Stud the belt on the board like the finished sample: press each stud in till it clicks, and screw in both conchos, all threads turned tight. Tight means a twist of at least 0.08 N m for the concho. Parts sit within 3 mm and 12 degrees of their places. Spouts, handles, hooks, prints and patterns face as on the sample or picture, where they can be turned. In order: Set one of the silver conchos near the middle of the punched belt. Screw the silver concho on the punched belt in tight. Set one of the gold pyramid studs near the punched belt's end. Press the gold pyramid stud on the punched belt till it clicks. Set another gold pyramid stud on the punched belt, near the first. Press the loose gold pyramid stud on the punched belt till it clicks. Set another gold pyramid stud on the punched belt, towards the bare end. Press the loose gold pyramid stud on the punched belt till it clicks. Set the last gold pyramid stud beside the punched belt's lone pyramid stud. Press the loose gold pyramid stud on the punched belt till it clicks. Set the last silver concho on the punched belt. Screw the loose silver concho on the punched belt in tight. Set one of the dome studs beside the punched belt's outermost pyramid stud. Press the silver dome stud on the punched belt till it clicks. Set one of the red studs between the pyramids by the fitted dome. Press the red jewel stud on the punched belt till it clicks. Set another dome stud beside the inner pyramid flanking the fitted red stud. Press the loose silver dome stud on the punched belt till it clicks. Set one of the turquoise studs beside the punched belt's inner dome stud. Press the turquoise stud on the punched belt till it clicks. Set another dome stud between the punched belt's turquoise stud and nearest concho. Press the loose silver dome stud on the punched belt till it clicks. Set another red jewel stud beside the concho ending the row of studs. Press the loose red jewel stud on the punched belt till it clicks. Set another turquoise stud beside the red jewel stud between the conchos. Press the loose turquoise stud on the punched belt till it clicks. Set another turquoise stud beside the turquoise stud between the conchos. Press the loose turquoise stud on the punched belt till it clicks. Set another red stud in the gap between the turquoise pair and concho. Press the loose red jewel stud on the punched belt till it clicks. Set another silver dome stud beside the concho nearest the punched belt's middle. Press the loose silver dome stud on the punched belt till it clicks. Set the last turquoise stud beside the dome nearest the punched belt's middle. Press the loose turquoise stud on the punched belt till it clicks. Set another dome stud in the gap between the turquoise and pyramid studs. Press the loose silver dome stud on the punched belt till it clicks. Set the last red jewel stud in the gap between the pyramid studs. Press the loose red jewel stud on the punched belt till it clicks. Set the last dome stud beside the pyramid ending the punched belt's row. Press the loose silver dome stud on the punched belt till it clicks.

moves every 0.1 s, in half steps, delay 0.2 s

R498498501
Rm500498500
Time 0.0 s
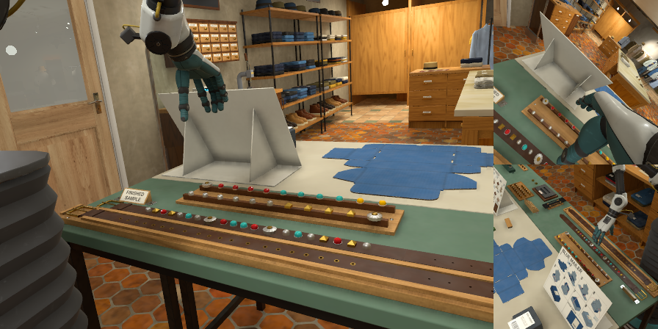C515 R470519456500600500538500593096t515488623i521606624m504606625r487607622l472604602e483421373

Ri498500500m500481499r500489501l500498501
R496496500i496500500m500456485r500458494l502476507
Ri495500500m502446462r502437467l506446496
Rm502460457r503451448l507440468
Ri498500500m502484470l505463455
Rl501490466
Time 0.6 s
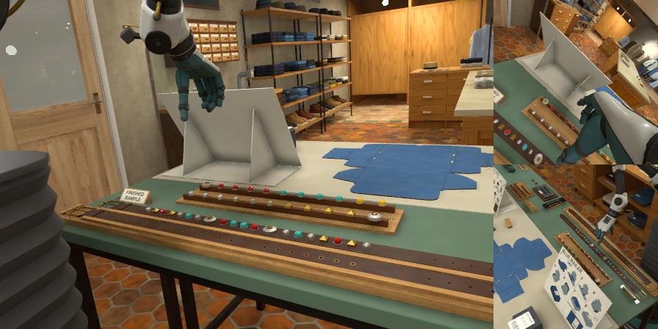C515 R470519456500600500538500593076t515488623i517605624m505552598r489549601l476561605e483421373

Rm500499494l500500486
Rm500500496r500500498l500502495
Rm500500497r500501496l500501497 B497498497
B491493488
Rr500500498 B482486476
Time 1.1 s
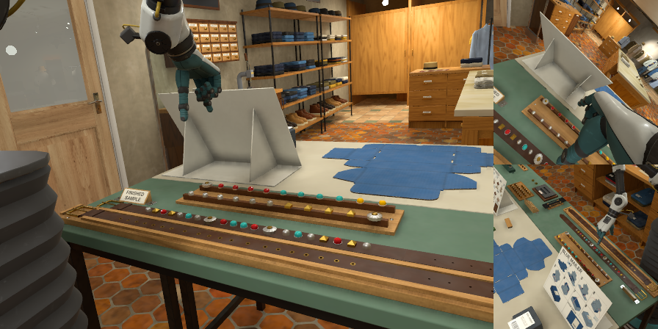C515 R470519456500600500538500593072t515488623i515606624m506544575r490540570l479539561e483421373

Rr500500499 B475481466
B470478461
B469477460
B472479465
B479484473
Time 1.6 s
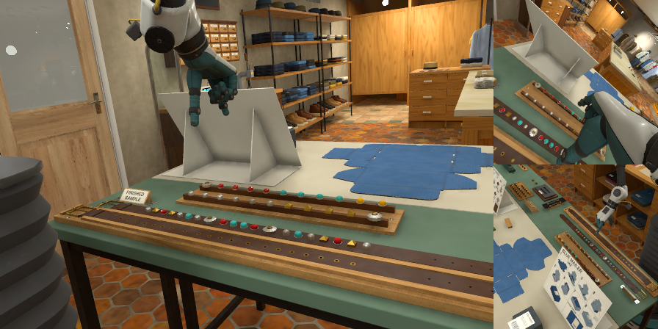C515 R480519432500600500547500588072t515488623i515606624m506544575r490540566l478539560e486422351

B489491484
hold
hold
hold
hold
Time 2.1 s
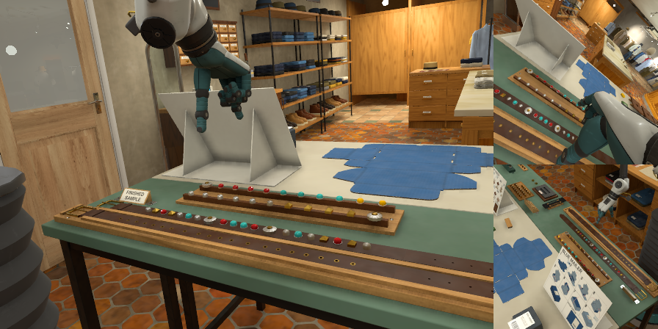C515 R486519416500600500553500585072t515488623i515606624m506544575r490540566l478539560e485420333

hold
hold
hold
hold
hold
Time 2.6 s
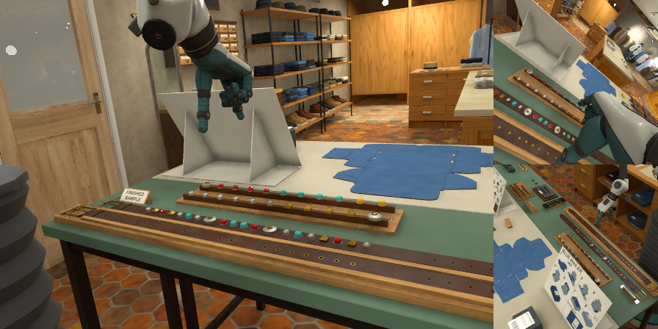C515 R486519416500600500553500585072t515488623i515606624m506544575r490540566l478539560e486421332

hold
hold
hold
R503494501502500499500
R512488503504502498500
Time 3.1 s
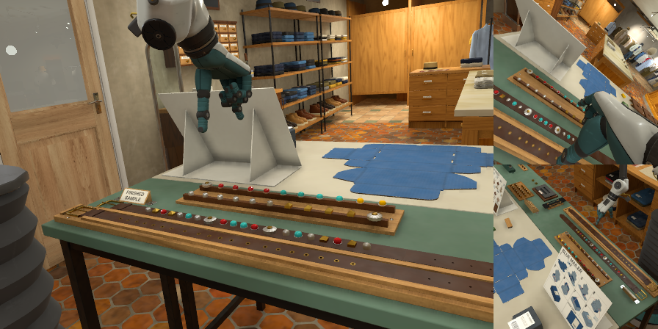C515 R486519417500600500553500585072t515488623i515606624m506544575r490540566l478539560e485421333

R525482506505504497500
R537476507506504495500
R548468508510506493500
R559462507512508492500
R571458504514510491500
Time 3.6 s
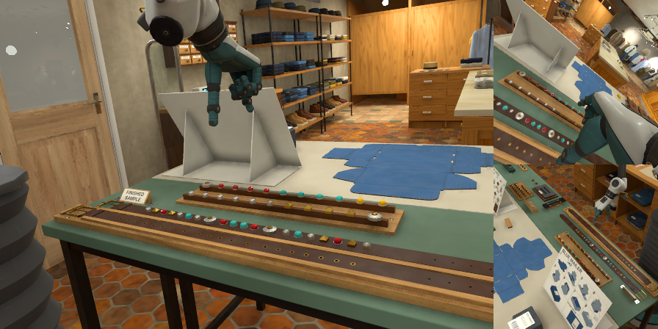C515 R492516418502600504554496584072t515488623i515606624m506544575r490540566l478539560e486423329

R577454499514510491500
R586452495515510490500
R596450488515512490500
R601450481518514491500
R606452472516516492500
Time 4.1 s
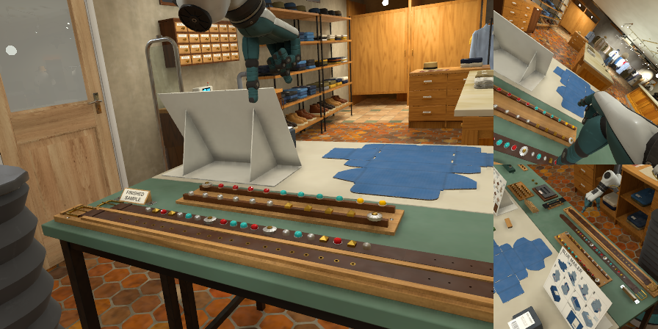C515 R512506418510598515560482578072t515488623i515606624m506544575r490540566l478539560e488430318

R608460462517518494500
R607468456515518495500
R605478450516518497500
R600490446515518499500
R595504444514516502500
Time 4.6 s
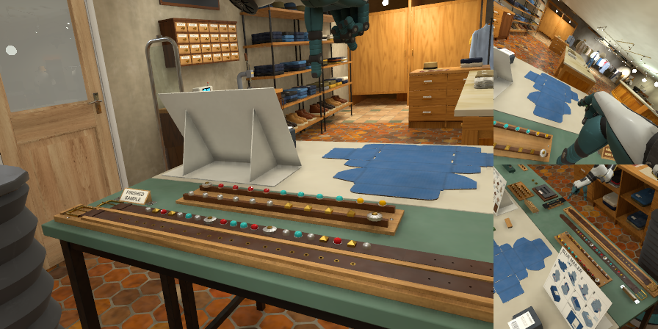C515 R539496410517595527569469565072t515488623i515606624m506544575r490540566l478539560e490446304

R589518444514516502500
R581532446511514504500
R575546449506512504500e492614506
R568552452500510500500
R558560459493508499500
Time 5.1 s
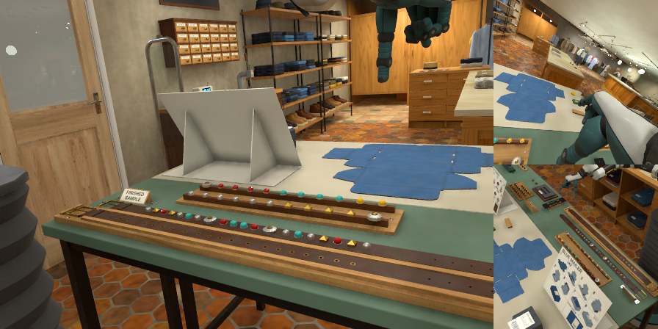C515 R562500396518592535578464552072t515488623i515606624m506544575r490540566l478539560e490471298

R548564466486506498500
R536572478482502500500
R523576491479498501500
R508578507478492504500
R495578522478486506500
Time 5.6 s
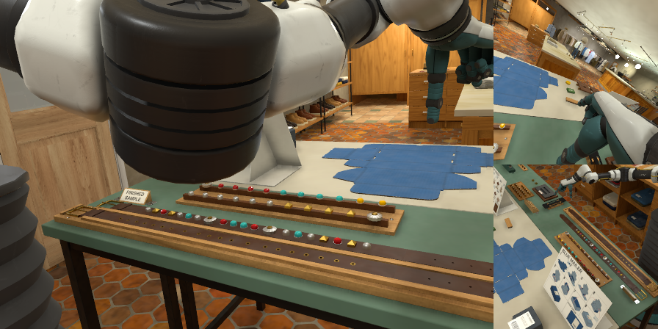C515 R575517387519594527580469551072t515488623i515606624m506544575r490540566l478539560e489496306

R484574536479482508500
R475568545480480509500
R468560553483478510500
R465550557485476510500
R461540558488476508500
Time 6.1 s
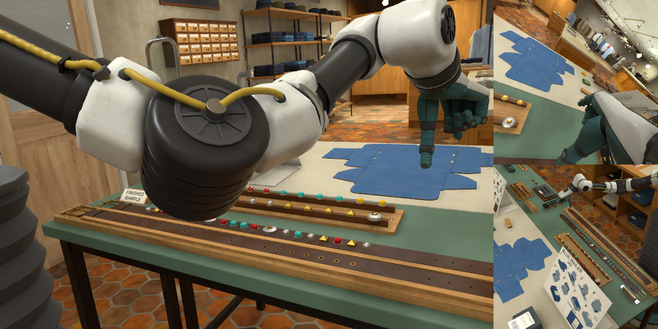C515 R573536394510599512574485566072t515488623i515606624m506544575r490540566l478539560e486511326

R460532556489476505500
R461526554492478506500
R465518548492480506500
R470512539493484503500
R474508530495486503500
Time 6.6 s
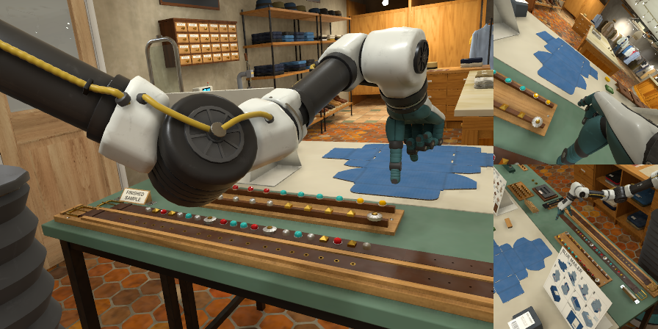C515 R563546408502600503560496580072t515488623i515606624m506544575r490540566l478539560e483516343

R481504520496490502500
R488498512
R493498503500498500500
R496496500
hold
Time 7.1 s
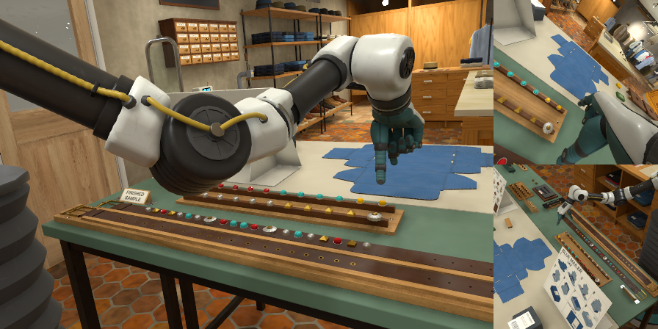C515 R559549414500600500552500585072t515488623i515606624m506544575r490540566l478539560e482516351

hold
hold
hold
R495494498
R495492498
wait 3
R497510499t500508502i500493502
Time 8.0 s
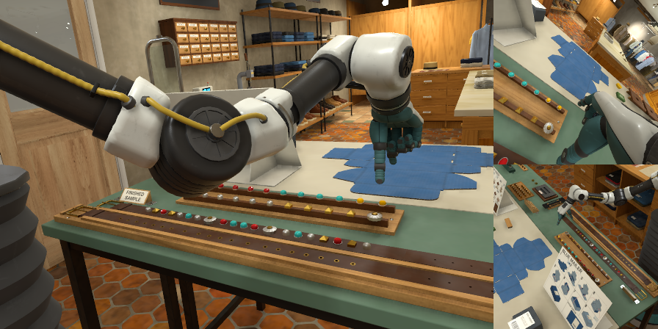C515 R559548414500600500552500585072t515488623i515606624m506544575r490540566l478539560e482516350

R496528500t500512502i500489502
R495552498t500512501i500487501
R497564499t500510498i500489495
R497566499t500509493i500490490
R496556500t500511486i501488483
R496542500t501510484i501489487
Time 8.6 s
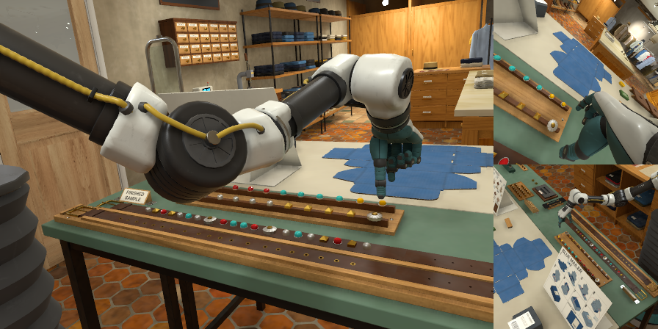C515 R559557414500600500552500585050t515502625i515590625m506544575r490540566l478539560e480518351

R496528500t501511489i501490493
R497514499t500506497i499500500
Rt500514496i501490496m500500498r500500498l501500498
Rt500504499i500497500m501500500r500500499l501500500
Rt501509496i502489495m500500499r500500499l500500499
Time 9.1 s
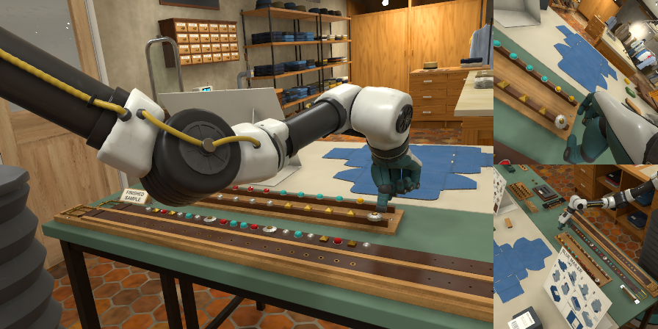C515 R559568414500600500552500586025t516519608i516574608m506544575r490540566l478539560e478520352

Rt500497500i499502501m500500501r500500501l500500501
R492498502
R484506508i499505502
R476514514t500498501
R472516516
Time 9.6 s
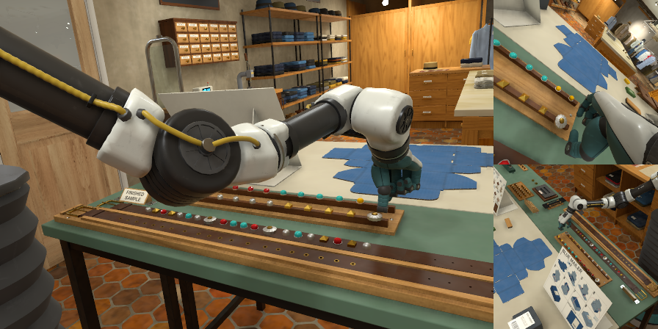C515 R559568414500600500552500585017t516524606i517569607m506544574r490540566l479539560e478520352

R477514513
R487514506502500499500
R496512500
R496510497
hold
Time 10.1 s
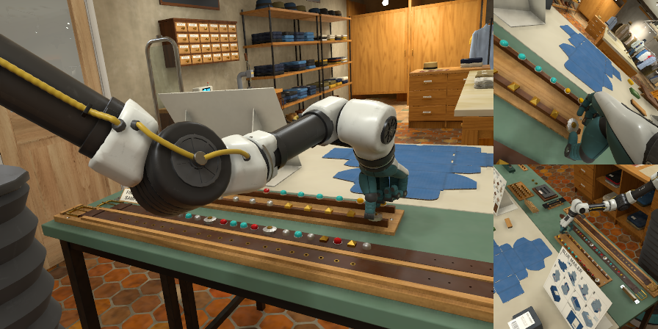C515 R554573417500600500552500585020t516523607i517571607m506544574r490540566l479539560e475523353

hold
hold
R498496501t501505500i501495501
hold
Ri501495500
Rt500502500i500494500
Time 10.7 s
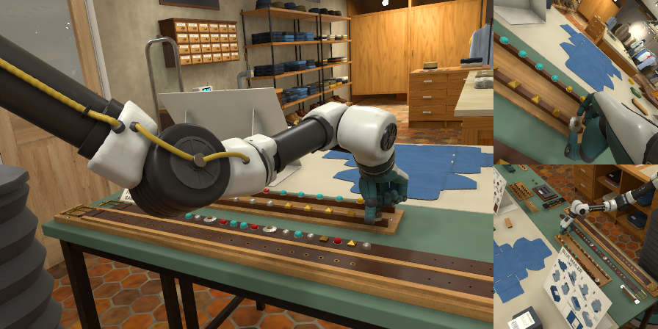C515 R554575417500600501552499585018t517524607i517570608m506544574r490540566l479539560e475523353

Rt499497500i500495500
Rt500499499i500498499
Rt501503498i501498497m500500498r500500498l500500498
Rt501505498i501496497m500500497r500500497l501500497
Rm500500497r500500497
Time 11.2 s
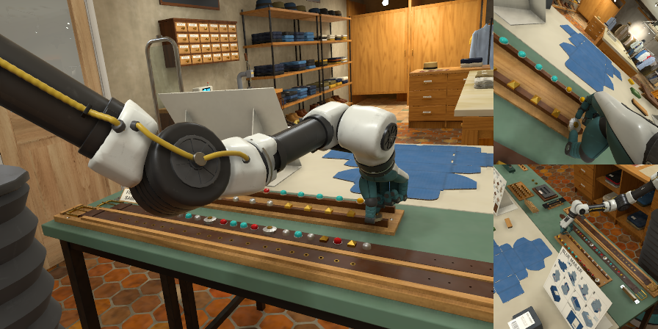C515 R554574417500600501552499585013t517525607i518564609m506544574r490540566l479539560e475523353

Ri501493498m500500497r500500497l501500497
R497494499t499504498m500500497r500500497
R497490499m500500497r500500497l500500498
R497486499m500500497r500500497l500500498
R497482499
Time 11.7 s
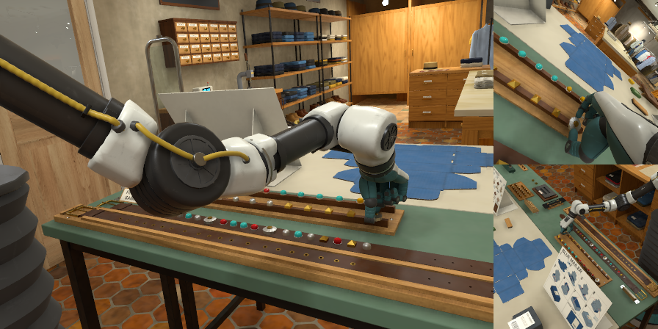C515 R554574417500600501552499585012t518527607i518565608m506544570r490540562l479539556e475523353

R495476498m500500497r500501497l500501498
R492470497
R479470492m500500497l500501498
R461478483m500501498r499501499
R438488472
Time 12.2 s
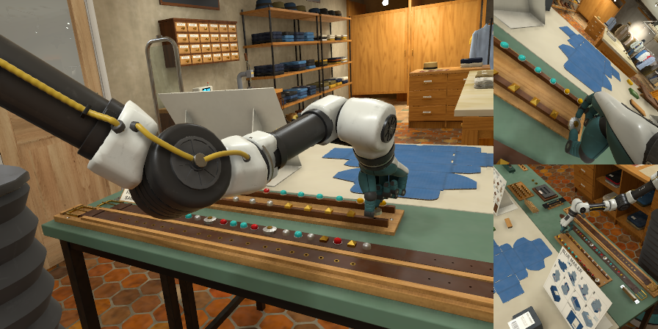C515 R554571417500600501552499585012t517527607i518565609m506544565r491541558l479540553e475523352

R418492462
R404494457r500502499l500501499
R398496453
R401496454
R399496455
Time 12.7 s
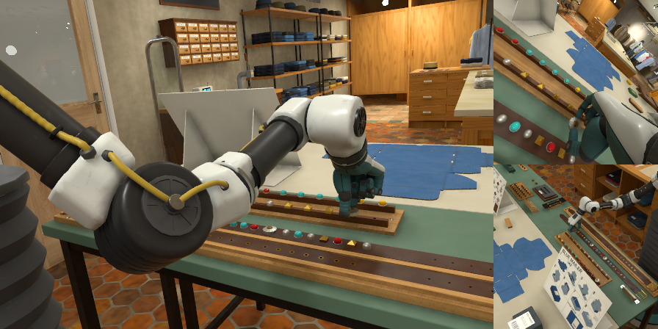C515 R539568410501600501552499585013t517527607i518565609m506545563r490542556l478541551e469531333

R405496459
R413496462
R438496472
R467496487
hold
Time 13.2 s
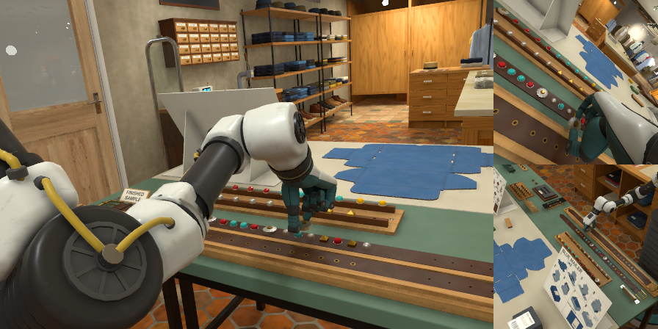C515 R515567399501600501552499585013t517527607i518565609m506545563r490543556l478542551e462532310

hold
R499498503
hold
B499504500
B498515500
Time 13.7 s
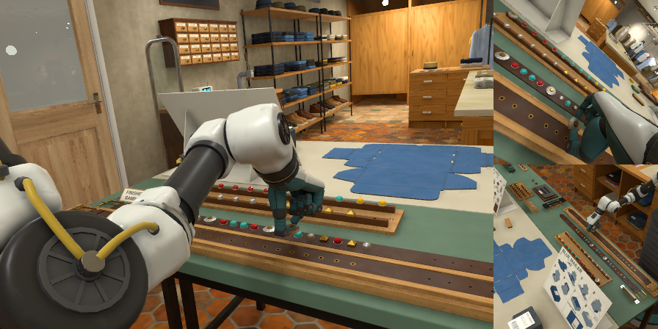C515 R512567397500600501552499585013t517527607i518565609m506545563r490543556l478542551e461531306

B497529501
B497537501
B497534501
B498521500
hold
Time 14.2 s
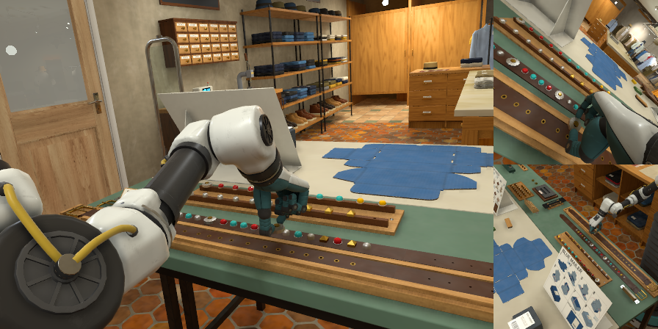C515 R503567401500600501552499586013t517527607i518565609m506545563r490543556l478542551e452531311

hold
hold
hold
hold
hold
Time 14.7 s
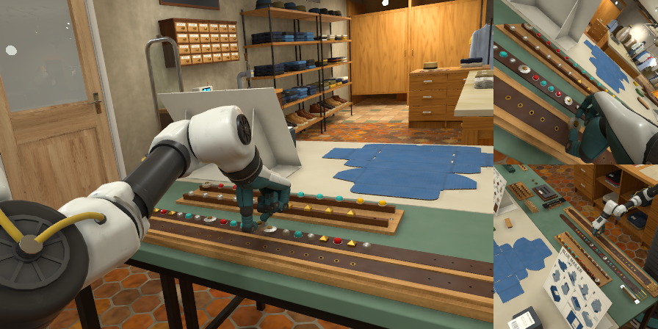C515 R499568403500600501552499586013t517527607i518565609m506545563r490543556l478542551e448530312

hold
hold
hold
hold
R498498501
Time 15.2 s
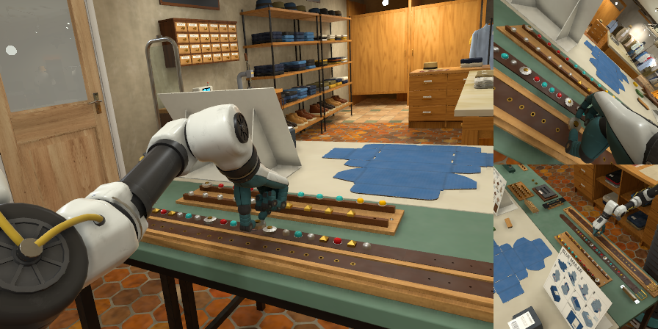C515 R498567404500600501552499586013t517527607i518565609m506545563r490543556l478542551e448531313

R493502494
R490508489
R490512485
R492510488498500501500
R495504494
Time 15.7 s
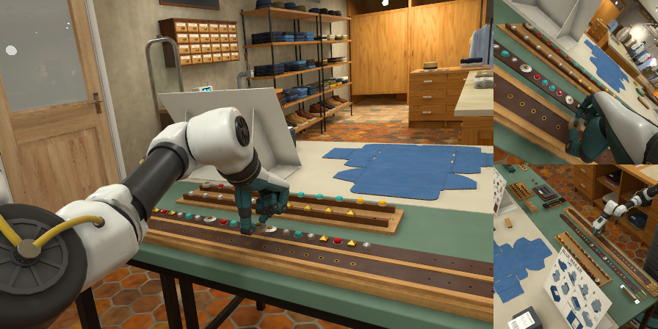C515 R497568403500600501552499586013t517527607i518565609m506545563r490543556l478542551e448530311

R497500499
hold
hold
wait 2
R500500504
hold
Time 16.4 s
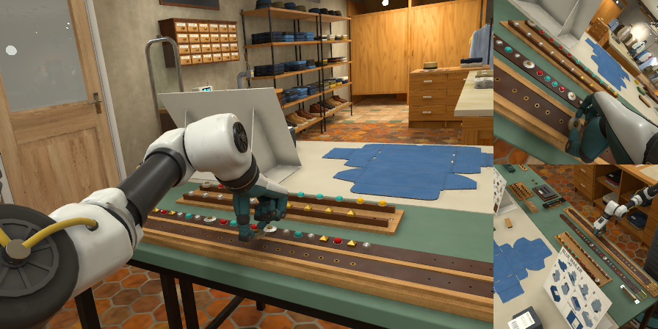C515 R497570401500600500552500586013t517527607i518565609m506545563r490543556l478542551e447529309

hold
hold
R479502512
R463508520499502498500
R467512518
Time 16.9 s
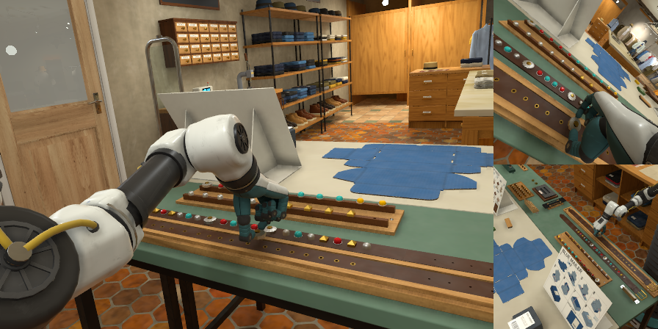C515 R497570401500600500552500586013t517527607i518565609m506545563r490543556l478542551e447530310

R485512510
R497510504
R500510500
hold
hold
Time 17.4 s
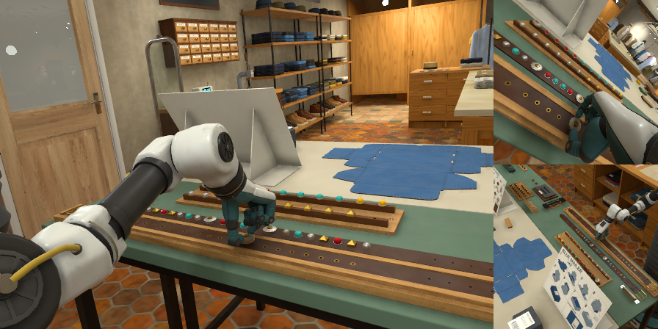C515 R492574404500600500553500585013t517527607i518565609m506545563r490543556l478542551e439537315

hold
R498498501500538500500i501492496m500500499
R498498501500578500500t499504497
R496498502500602500500
R496498502500606500500
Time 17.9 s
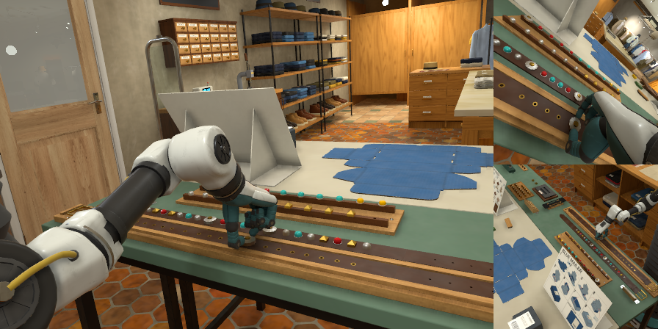C515 R492574403500600500565500576013t517527607i517565608m506545563r490543556l478542551e437538316

R496498502500608500500
R496498502499606498500
R496498502499606498500
R496498500497604499500
R496498502498606501500
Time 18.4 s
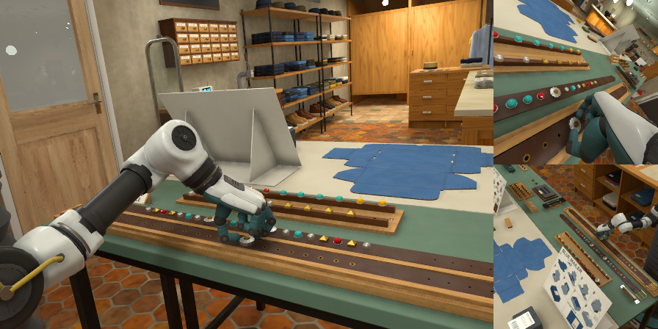C515 R492574403500600500600500498013t516527607i517565608m506545562r490543556l478542551e418549342

R496498502499598498500t500503498i501494497
R496500502497558495500t500501499i500498499
R496502500494504492500t500499500i500501500
R497502499495446494500t500496500i500503500
R499500498496404497500t499495500i499504500
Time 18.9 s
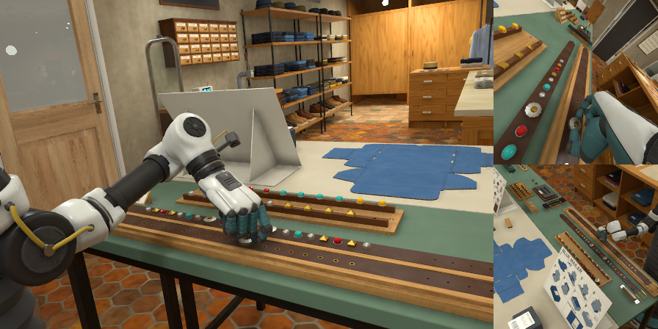C515 R491574404502600499576498435013t516527606i517566608m506545562r490543556l478542551e419546362

R501498497499382498500t500497500
R501496497499378498500i500503500m500499503r500499502l500499501
R500496500502378499500m500499507r500497504l501498505
R501494502502378499500i500500499m500498507r500499505l500499504
R500494504502382499500m500500506r500499503l500499503
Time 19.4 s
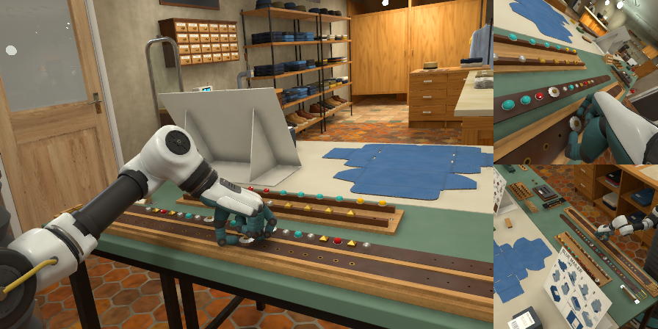C515 R492575403505600499599495512019t516523606i517570608m506544564r490542557l478541551e415549343

R500496504500388500500m500500504r500500502l500500502
R498496505501394502500t501501500m500501504r500500502
R497496504501400502500r500500502l501500502
R497496504501404502500r500500502
R499496503501406502500r500500502l500500502
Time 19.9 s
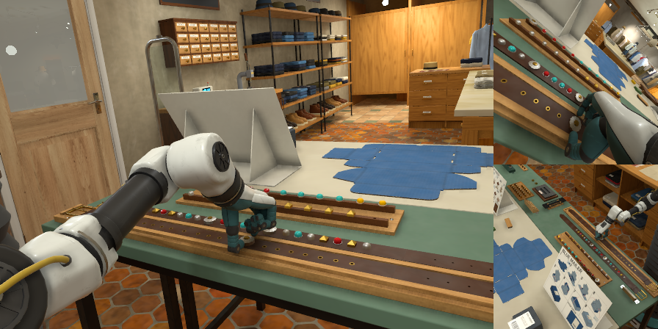C515 R492575404503600503548495588018t517523606i517570607m506543573r490541562l478540556e437538314

R502496504501408502500r500500502l500500502
R502496504501406502500
R500496504501402502500t500499500r500499501
R498494505501404502500t500504500i500495500r500499501
R495492504501428502500
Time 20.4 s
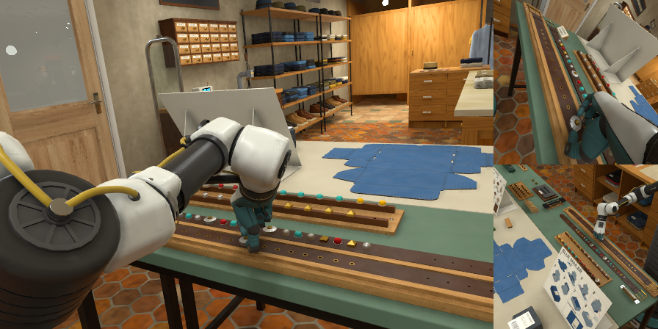C515 R492575404500600504471496595018t517524606i517570607m506544574r490541565l478539559e456525313

R495492503501458502500i500495500
R496496500499488503500t500498500i501495500
R498496501498514501500t500499500i500499500
R499498498500552500500t500502499i500498499m500500499r500500499
R500498496499584498500t500504499m500500497r500500497l501500498
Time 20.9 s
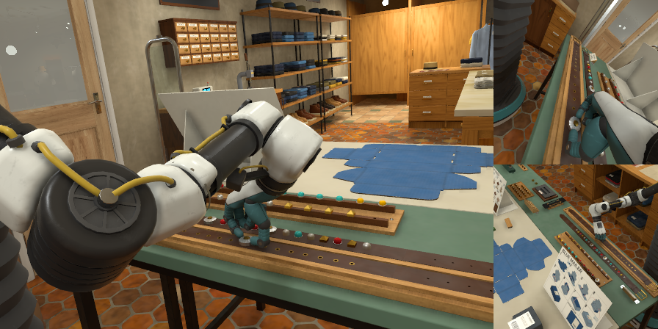C515 R492575405496600504435495575014t517525607i518564608m506544574r490540566l478539559e459527327

R498498496500596500500t501505499i501496499
R496498497502596499500m500500497r500500497l500500497
R497498499502594499500m500500497
R496498500502594499500m500500497r500501498l500501498
R496500502502596499500
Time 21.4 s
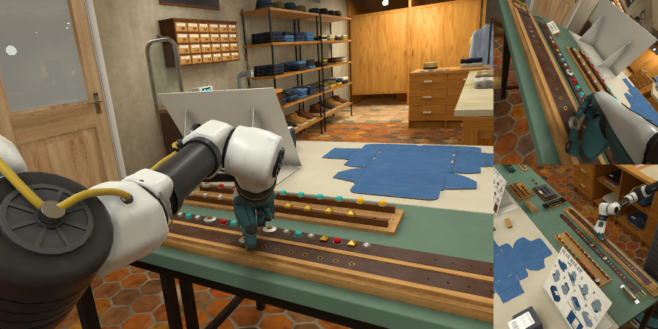C515 R492575404500600505497495600012t517527607i518565608m506544570r490540562l479540556e455524311

R496500502499598498500
R496500502499602498500
R496500502500606500500
R496500502500610500500
R496500502500612500500m500500499r500501499l500500499
